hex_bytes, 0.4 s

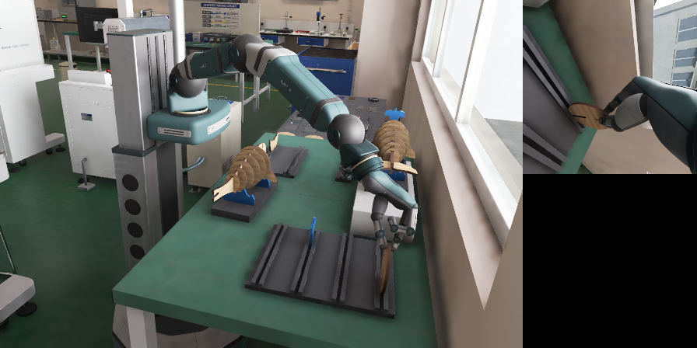R 262 429 671, -15 83 -54, 96 0 -27, 0, tips 15 36 124, 17 53 126, 6 44 73. Base. Camera 541, 1 40 92, 100 -3 0

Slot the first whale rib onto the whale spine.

7B080278B800800800FFC80D8167FD8037F38097FF8017DF800800800
